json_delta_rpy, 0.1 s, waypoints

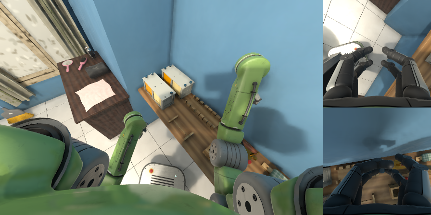R 511 -338 1109, 25 -45 -86, -80 -60 8, 11, tips 18 22 113, 18 49 147, -18 26 147, -18 -3 143. L 334 190 884, 22 13 -97, 94 -27 18, 20, tips 19 18 147, 18 -18 147, -18 -18 147, -18 18 146. Base. Camera 101 11 1547, 54 9 -84, 17 -99 0

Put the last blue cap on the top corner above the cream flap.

{"right": {"position": {"x": 44.2, "y": 63.3, "z": -2.9}, "rotation": {"roll": 2.6, "pitch": 2.0, "yaw": 4.7}, "thumb": {"thumb_x": 0.0, "thumb_y": 0.0, "thumb_z": 0.2}, "index": {"index_x": 0.0, "index_y": 0.3, "index_z": 0.0}, "middle": {"middle_x": 0.0, "middle_y": -9.0, "middle_z": -2.0}, "ring": {"ring_x": 0.0, "ring_y": 7.7, "ring_z": -3.5}}, "left": {"position": {"x": -0.1, "y": -0.1, "z": 0.0}, "rotation": {"roll": -0.1, "pitch": -0.1, "yaw": 0.0}, "grip": 0.17, "index": {"index_x": 0.0, "index_y": -0.7, "index_z": -0.5}, "middle": {"middle_x": 0.0, "middle_y": 0.1, "middle_z": 0.0}, "ring": {"ring_x": 0.0, "ring_y": -0.6, "ring_z": -0.5}}, "base": {"forward": -0.2, "left": 0.0, "turn_left": 0.0}}
